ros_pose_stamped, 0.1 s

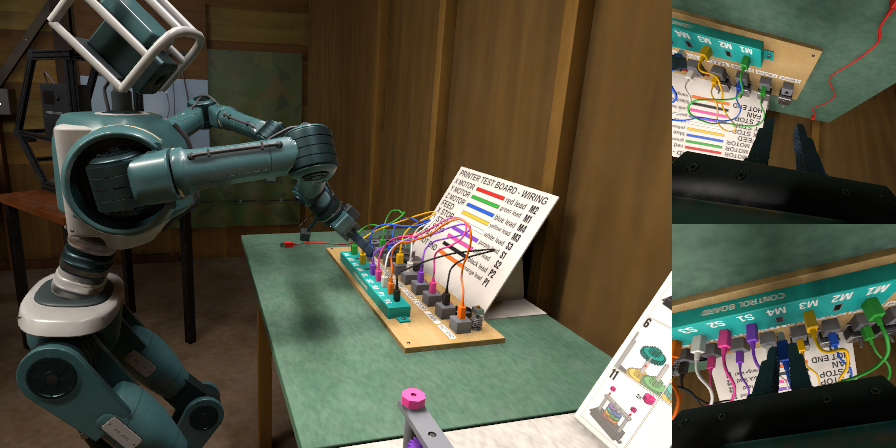R 559 32 92, 71 0 -71, -1 100 -1, 13. L 502 248 197, 70 0 -71, 1 100 0, 26. Base. Camera 169 -1109 467, 25 93 -25, 97 -25 3
right_pose: {position: {x: 0.5594, y: 0.0316, z: 0.0921}, orientation: {x: -0.007, y: 0.924, z: -0.005, w: 0.382}}
right_gripper: {position: 0.0130}
left_pose: {position: {x: 0.5019, y: 0.2478, z: 0.1967}, orientation: {x: 0.003, y: 0.925, z: 0.001, w: 0.380}}
left_gripper: {position: 0.0260}
base: {forward: 0.0000, left: 0.0000, turn_left: 0.000}

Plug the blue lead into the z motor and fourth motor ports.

right_pose: {position: {x: 0.5590, y: 0.0312, z: 0.0924}, orientation: {x: -0.007, y: 0.924, z: -0.005, w: 0.382}}
right_gripper: {position: 0.0000}
left_pose: {position: {x: 0.5019, y: 0.2477, z: 0.1967}, orientation: {x: 0.003, y: 0.925, z: 0.001, w: 0.381}}
